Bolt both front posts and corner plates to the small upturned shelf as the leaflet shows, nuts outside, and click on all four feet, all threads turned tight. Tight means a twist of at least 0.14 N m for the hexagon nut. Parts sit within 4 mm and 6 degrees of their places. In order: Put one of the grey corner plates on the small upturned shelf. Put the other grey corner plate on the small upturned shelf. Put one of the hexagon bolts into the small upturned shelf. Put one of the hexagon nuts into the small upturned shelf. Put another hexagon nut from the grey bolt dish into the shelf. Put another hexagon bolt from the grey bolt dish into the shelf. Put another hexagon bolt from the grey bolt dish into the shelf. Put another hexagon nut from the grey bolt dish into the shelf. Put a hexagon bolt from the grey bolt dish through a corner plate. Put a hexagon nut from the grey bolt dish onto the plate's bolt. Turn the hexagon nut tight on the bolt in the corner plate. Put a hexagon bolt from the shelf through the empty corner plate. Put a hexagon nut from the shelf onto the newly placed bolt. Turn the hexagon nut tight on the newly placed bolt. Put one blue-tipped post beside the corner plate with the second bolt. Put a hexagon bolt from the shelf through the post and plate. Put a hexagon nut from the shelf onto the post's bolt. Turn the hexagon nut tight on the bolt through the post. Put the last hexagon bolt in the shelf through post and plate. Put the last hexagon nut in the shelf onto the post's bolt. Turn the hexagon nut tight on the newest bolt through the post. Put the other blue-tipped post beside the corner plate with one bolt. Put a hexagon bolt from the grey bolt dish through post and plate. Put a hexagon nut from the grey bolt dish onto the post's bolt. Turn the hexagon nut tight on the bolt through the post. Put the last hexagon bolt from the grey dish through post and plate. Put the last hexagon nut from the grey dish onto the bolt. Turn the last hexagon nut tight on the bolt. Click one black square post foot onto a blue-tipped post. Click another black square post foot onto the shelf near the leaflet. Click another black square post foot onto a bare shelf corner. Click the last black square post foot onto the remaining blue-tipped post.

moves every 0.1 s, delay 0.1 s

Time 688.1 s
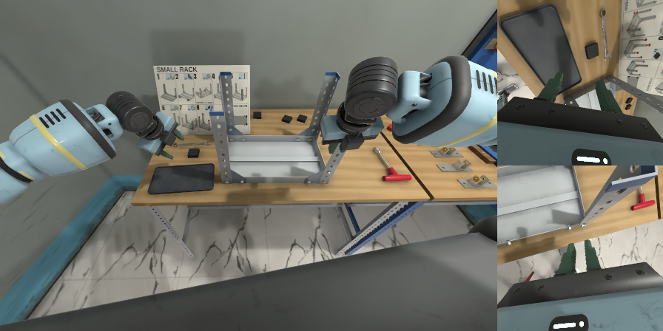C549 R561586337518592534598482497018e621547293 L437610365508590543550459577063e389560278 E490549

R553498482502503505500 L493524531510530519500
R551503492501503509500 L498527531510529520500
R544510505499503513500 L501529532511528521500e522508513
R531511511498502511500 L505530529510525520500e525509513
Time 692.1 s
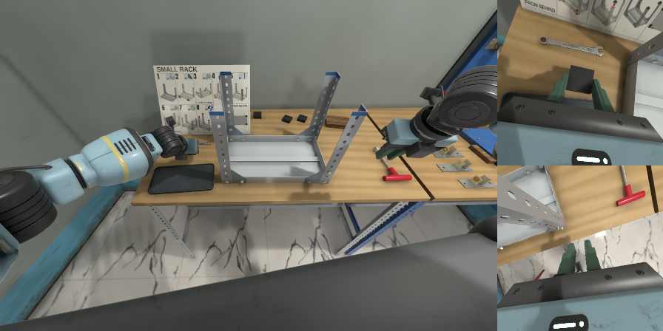C549 R589588334503594534600500491018e642546260 L442629382499576565600500502044e401566284 E490549

L512462453499501500500
L513460453
L514459454
L515458455
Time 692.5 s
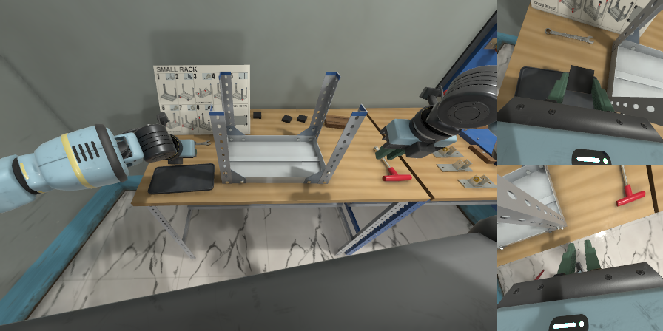C549 R589589334503594534600500491018e642546261 L447613362500576565600499501044e389558278 E490549

L516457457500501501500
L518456459
L521454463
L524452470
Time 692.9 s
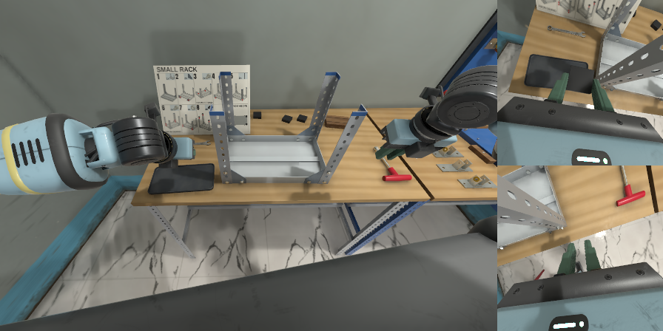C549 R589589334503594534600500491018e642546261 L454594343500576565600500500044e384549275 E490549

L529450478499501500500e517468513
L533451490
L536455502
L535461512500501500500
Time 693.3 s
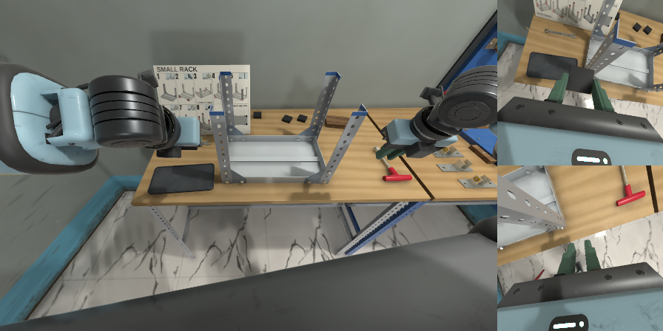C549 R589588334503594534600500491018e642546261 L465573334500576565600500500044e391537280 E490549

L533468519
L524479517500501499500
L511490509
hold
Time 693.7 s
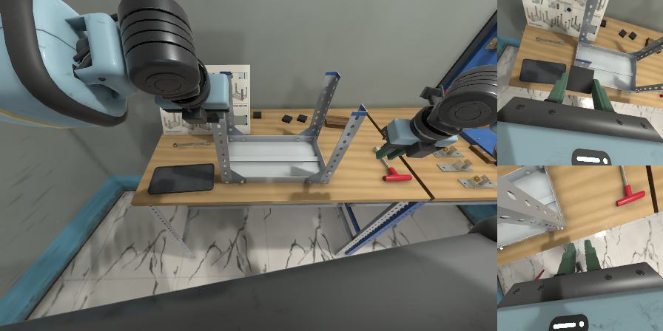C549 R589588334503594534600500491018e642546260 L479559340501577564600500499044e404529286 E490549

L499500500500500500500
hold
hold
hold
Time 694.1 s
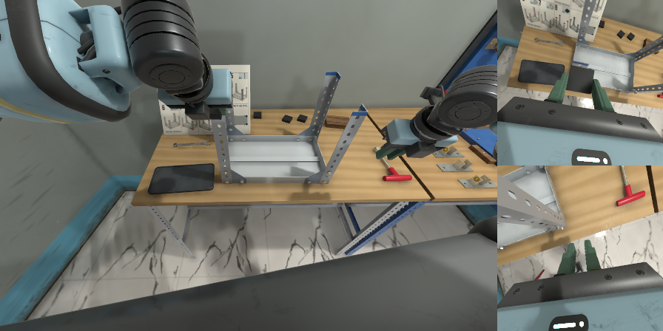C549 R589588334503594534600500491018e642546260 L479559341501577564600499499044e405529287 E490549

L500501511
L499503522
L500504527499500500500
L500503527
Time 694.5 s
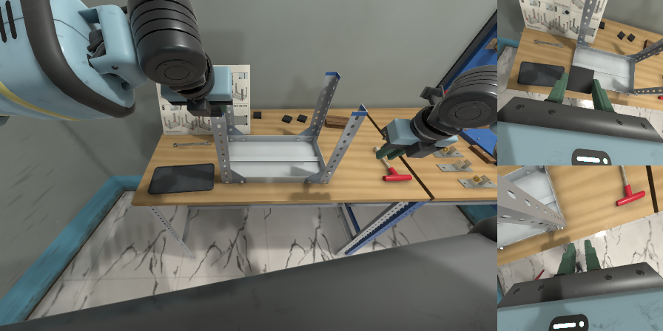C549 R589588334503594535600500491018e642546261 L479559345501577564600499499044e406529287 E490549

L500503525
L500504522500500500500
L499506514
L500508505
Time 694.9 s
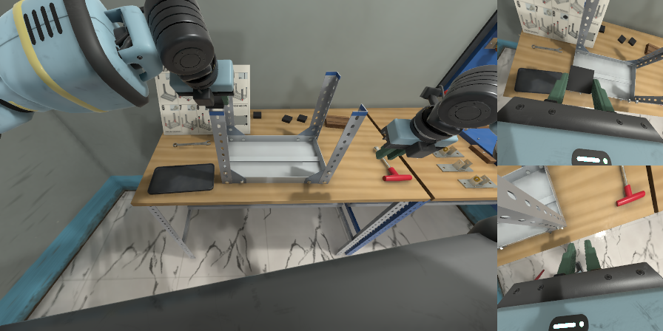C549 R589588334503594534600500491018e642546260 L479561356501578563600500499044e410531289 E490549

L500508500
L500507499
L500507500
L500506500
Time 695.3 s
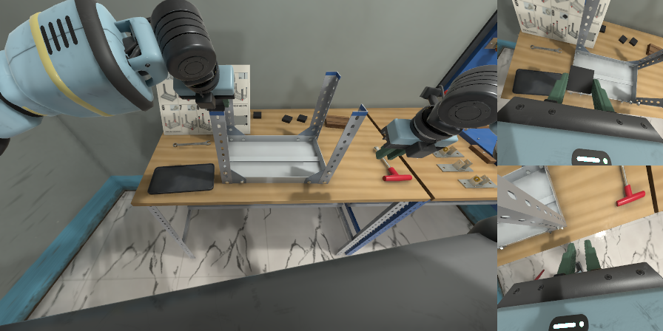C549 R589588334503594534600500491018e642546260 L479564357501577563600500499044e410533290 E490549

L500503500
hold
hold
L500504500
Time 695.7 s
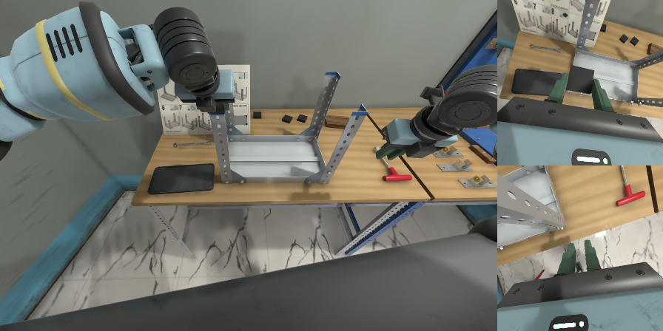C549 R589588334503594534600500491018e642546260 L479566357501577563600500499044e409534290 E490549

L500507500
L500509500
L500509499
L500513499
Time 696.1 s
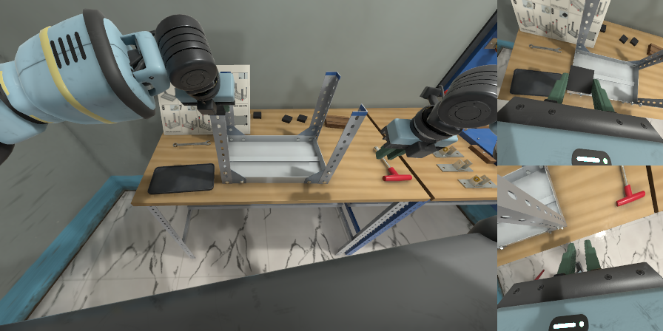C549 R589588334503594535600500491018e642546261 L479567357501576564600499499044e409535290 E490549

L500516500
L500516500
hold
hold
hold
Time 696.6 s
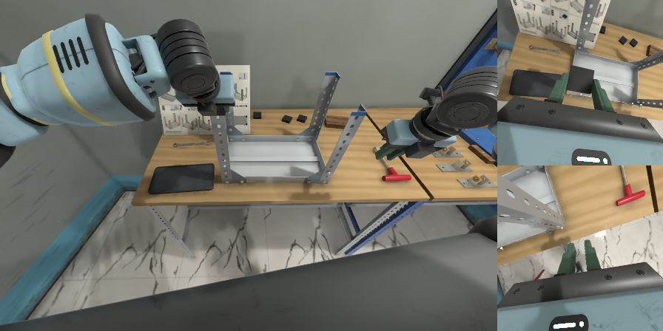C549 R589589334503594534600500491018e642546261 L479567358501576565600499499044e409535290 E490549

L500511499
L500507499
L500502499e502495500
L500499499
L500498499
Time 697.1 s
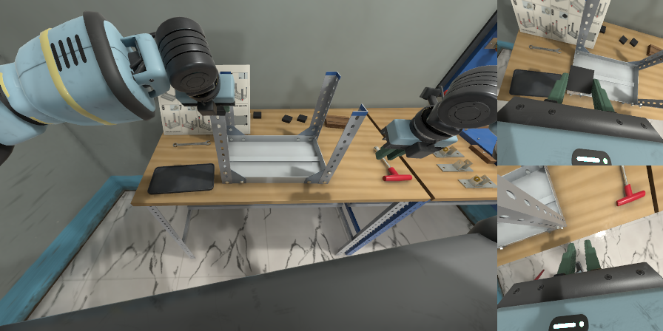C549 R589588334503594534600500491018e642546260 L479567357501576565600499499044e409535290 E490549

hold
hold
R500485499 L500498499499500500520
R500470500 L500495497
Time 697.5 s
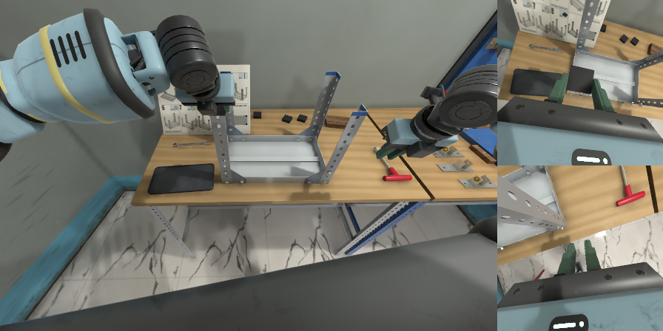C549 R589588334503594534600500491018e642546260 L479567357501577564600499499045e409534289 E490549

R499465500 L499486492
R499470500499500500500 L497478487498499500500
R500482500 L487476483496497499500
L474483480494494499500
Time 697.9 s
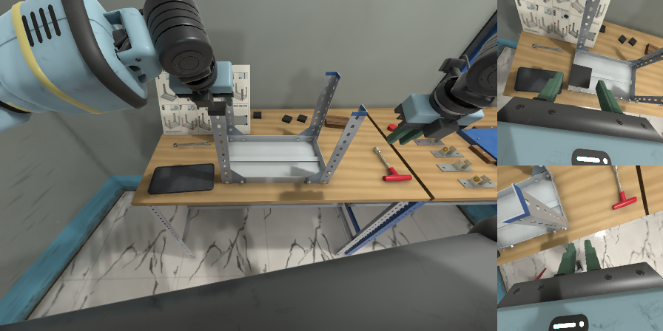C549 R589574334503594534600500491018e641544263 L478560353501578563600499500064e409531289 E490549

L461493477494493499500
L454502474494493498500
R499500500 L451509472494493498500
L451514472495494499500e460507473
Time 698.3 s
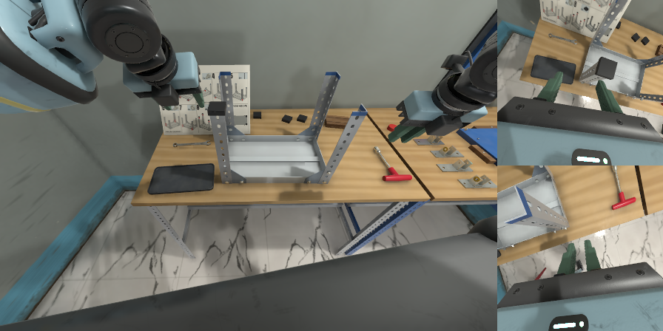C549 R589573334503594534600500491018e641544263 L461557343497583556599497510064e397529283 E490549

L451517473495495500500
L452517473495495499500
L452518473496495499500
L452519473496495500500
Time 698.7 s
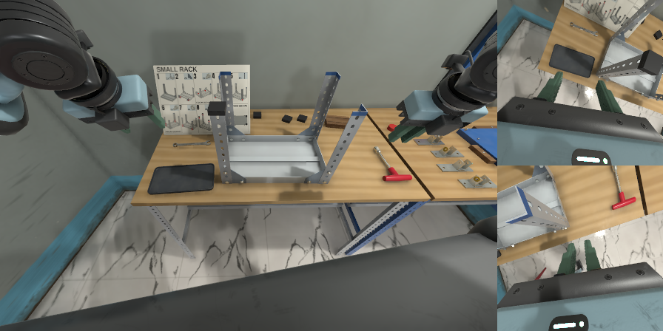C549 R589573334503594534600500491018e641544263 L440564331494587550598496518064e379533270 E490549

L452519473496495500500
L453519473496495499500
L453520474496495499500e475508453
L453520474496495500500
